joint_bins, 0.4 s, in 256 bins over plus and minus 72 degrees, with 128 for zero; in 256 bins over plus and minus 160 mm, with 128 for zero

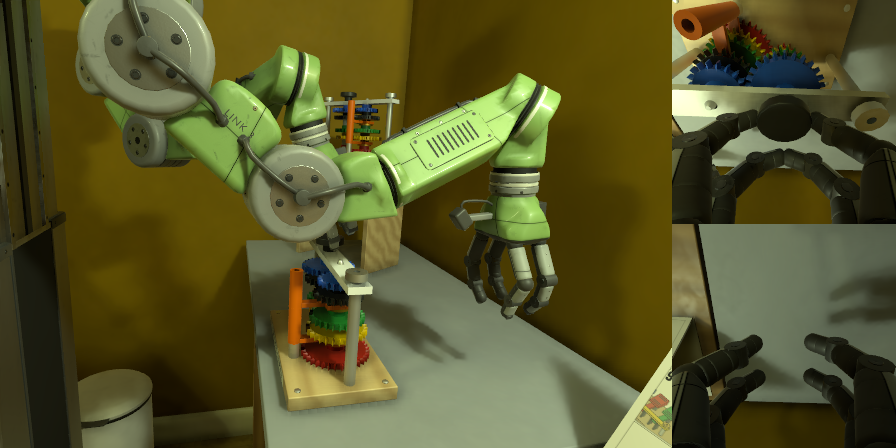R joints 0 9 26 80 58 -145 -31, 549 -198 138, 8 0 -100, 1 100 0, 36, tips 19 -26 146, 18 26 147, -18 26 147, -18 -26 147. L joints -46 -47 78 86 31 -126 -8, 364 -14 193, 34 -3 -94, 7 100 0, 40, tips 18 28 145, 18 -28 146, -18 -4 140, -18 5 140. Torso joints 781. Base. Camera 146 -605 335, 33 92 -20, 94 -33 5

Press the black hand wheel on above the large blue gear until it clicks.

128 128 128 128 128 128 128 74 128 128 128 128 128 128 128 128 128 128 128 128 133 123 136 129 136 119 130 92 128 142 132 128 110 134 128 117 133 128 139 133 128 128 128 128
